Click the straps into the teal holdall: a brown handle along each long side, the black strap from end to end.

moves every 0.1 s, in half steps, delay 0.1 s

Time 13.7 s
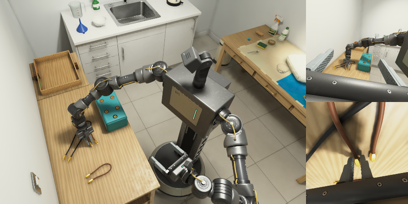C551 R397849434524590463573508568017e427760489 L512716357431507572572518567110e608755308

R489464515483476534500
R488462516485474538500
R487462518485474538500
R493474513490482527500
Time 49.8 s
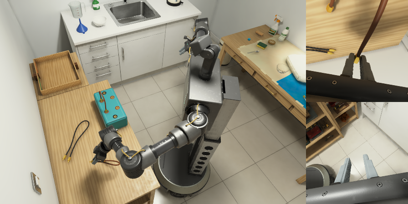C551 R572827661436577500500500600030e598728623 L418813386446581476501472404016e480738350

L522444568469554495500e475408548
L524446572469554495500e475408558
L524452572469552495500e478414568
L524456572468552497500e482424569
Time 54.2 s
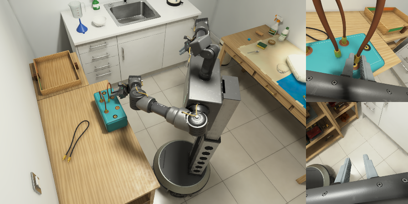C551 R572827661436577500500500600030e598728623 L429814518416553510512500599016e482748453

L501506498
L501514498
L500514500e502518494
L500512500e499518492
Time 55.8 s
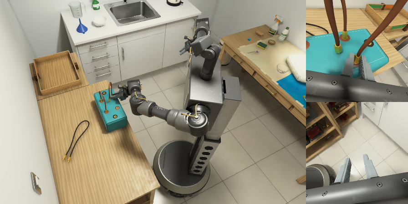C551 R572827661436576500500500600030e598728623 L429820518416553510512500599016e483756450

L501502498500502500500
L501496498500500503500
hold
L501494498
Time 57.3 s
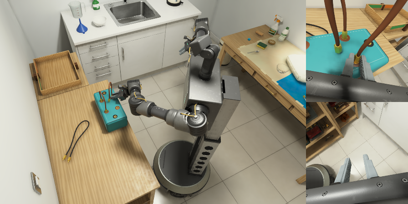C551 R572827661436577500500500600030e598728623 L429820518416553510512500599016e482756450

hold
hold
L500500500
L500500500
L510492497
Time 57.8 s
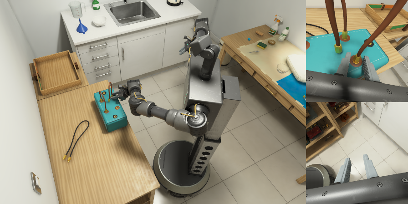C551 R572827661436577500500500600030e598728623 L429820518416553510512500599031e482756450

L524482495500500503500
L540472492
L554462487500500500500
L556458477499504502500e505558469
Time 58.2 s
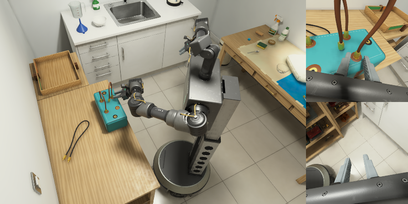C551 R572827661436577500500500600030e598728623 L437814516416553511512500599031e482759447

L554460470496512505500e512590452
L526470457495518511500e494564434
L495484452495524516500e458490418
L474504461495526516500e434412430
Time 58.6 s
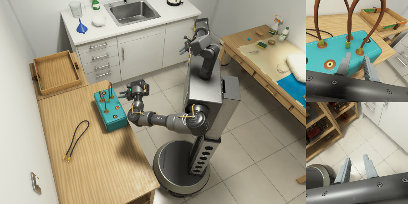C551 R572827661436577500500500600030e598728623 L444807510414548518523503597031e482771438

L456520475495522511500e441376462
L439528488494514508500e463388493
L432530498498508503500
L439528505
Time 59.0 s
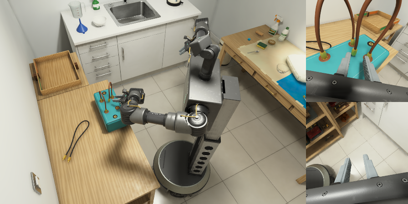C551 R572827661436577500500500600030e599727623 L434812506414542529535509593031e471750430

L453520508
L468514507
L482508504
L493504503
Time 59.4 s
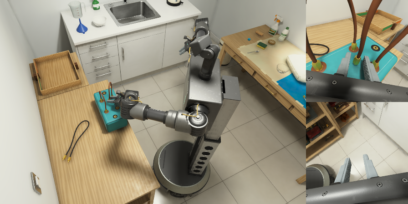C551 R572827661436577500500500600030e599728623 L424816507414542529536508593031e471744433

hold
hold
L500500500500500500470
hold
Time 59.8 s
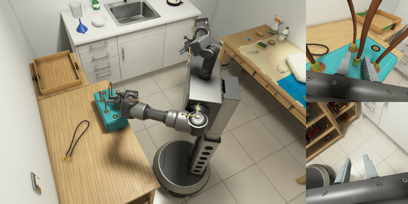C551 R572827661436577500500500600030e598728623 L424816507414542530536508593031e472744434

hold
hold
hold
hold
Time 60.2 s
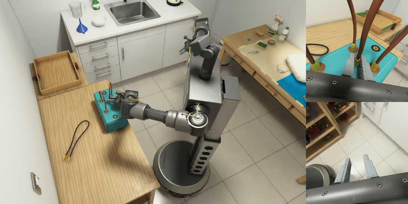C551 R572827661436577500500500600030e598728623 L424816507414542529536508593014e472744434

L506490495500502497500
L514480488501506496500
L528474476503510492500
L544478463503514490500
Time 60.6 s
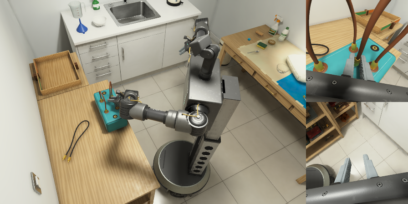C551 R572827661436577500500500600030e599728623 L427813505417545533540507591014e469740429

L553482454504514488500
L553492454502514487500
L543504465503512490500
L528512478502508494500
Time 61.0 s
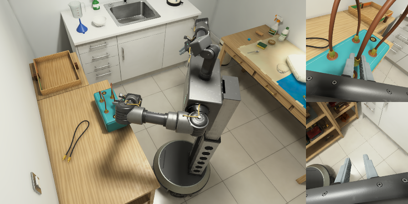C551 R572827661436577500500500600030e598728623 L437811497424550541549502587014e467734419

L514516491501504496500
L504514498
hold
L501502498
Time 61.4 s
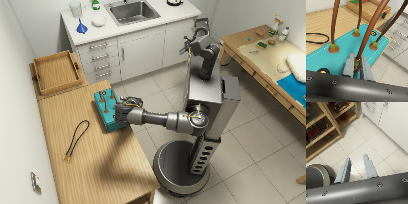C551 R572827661436577500500500600030e599728623 L439814495427552544551500586014e466733416

hold
hold
L501506498
L501512498
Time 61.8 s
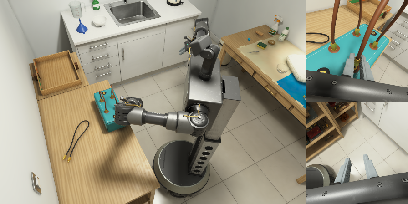C551 R572827661436577500500500600030e599728623 L440814495427552544551500586014e466733416

L501514498
L500514500
L500514500
L498514499498502499500e499512494
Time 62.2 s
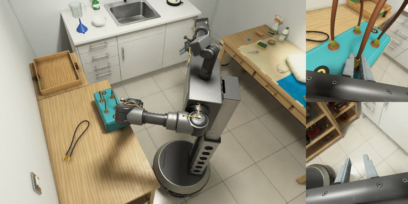C551 R572827661436577500500500600030e598728623 L440817495427552544551500586014e466734417

L498518499e500516493
L498522499498500496500e499520492
L498524499498500496500e502520497
L498528499e502516501
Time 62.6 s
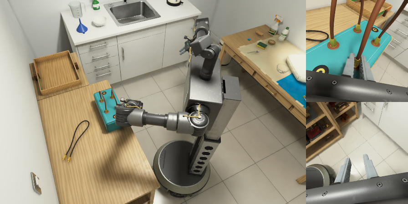C551 R572826661436576500500500600030e598727623 L440818495427552544551500586014e466737416

L498530499496502495500e500510503
L498532499
L498530499
hold
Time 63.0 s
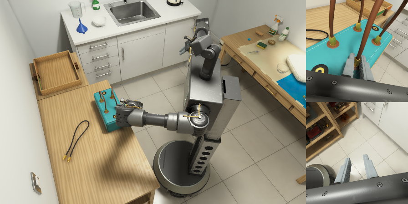C551 R572827661436576500500500600030e598728623 L440820495427552544552500586014e466738416

L498516499498500496500
L500510497498500499500
L500502497500500500500
L501496498
L501496498500500500500
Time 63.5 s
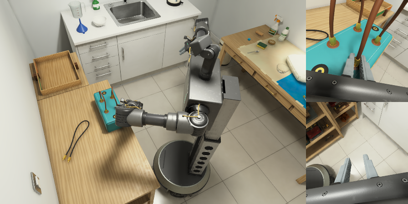C551 R572827661436577500500500600030e599728623 L440820495427552544551500586014e466738416

hold
hold
hold
L501498498
hold
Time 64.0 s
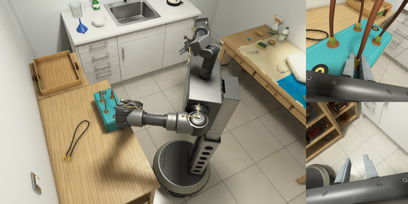C551 R572827661436577500500500600030e599727623 L440820495427552544551500586014e466738416

hold
hold
hold
hold
hold
hold
L501500498500500500516
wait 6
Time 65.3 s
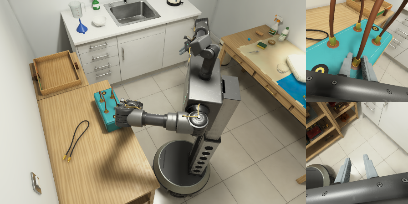C551 R572827661436577500500500600030e598728623 L440820495427552544551500586030e466738416

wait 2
L505492496
L514480491
L526472484
L534468477
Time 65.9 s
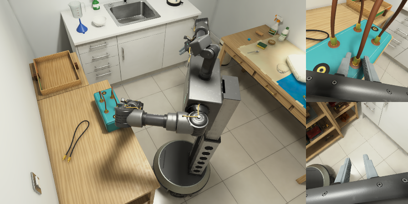C551 R572827661436577500500500600030e598728623 L441818494427552544552500586030e466737415

L535462469
L533460455
L525462434
L517464411
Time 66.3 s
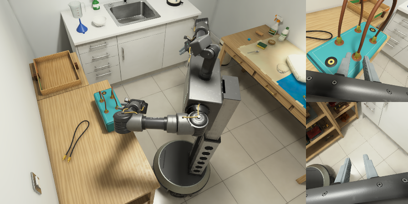C551 R572827661436577500500500600030e598728623 L448810487427552544552500586030e465738406

L508470394494500498500
L498474380480502493500
L491480373467506488500
L483484367460508483500
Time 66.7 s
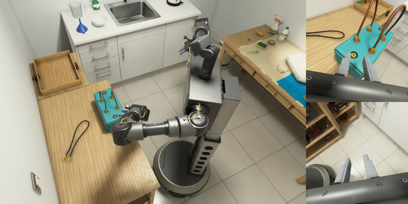C551 R572826661436577500500500600030e598728623 L451803465428556542553504585030e466731387

L480492367460508481500e534434396
L480496364460510481500e545444394
L480498364462512480500e551456399
L478502368465512480500
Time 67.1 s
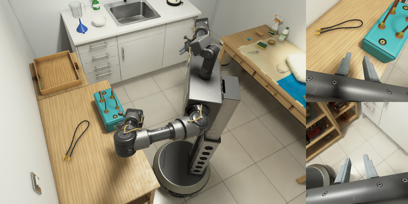C551 R572827661436577500500500600030e598728623 L447800437439575527560521577030e473718364

L476506369466512478500
L475508371468512479500
L475514371469514478500e540490448
L475520371469516478500e530492465
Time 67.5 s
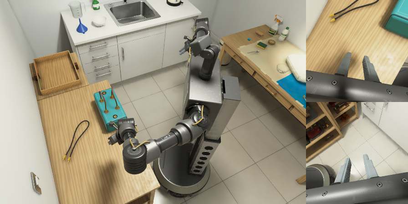C551 R572827661436577500500500600030e599728623 L442801408453588512571529565030e485714345

L471522373470516476500e520502475
L473528374470516476500e510522483
L474534375470516473500
L475542378471516472500
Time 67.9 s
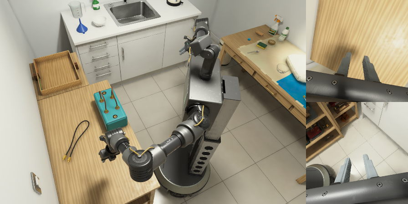C551 R572827661436577500500500600030e598728623 L437806380471595496583527549030e490715339

L474550380472518470500e473526527
L475558385472520467500e462538542
L478562400475518467500
L482560420477516471500
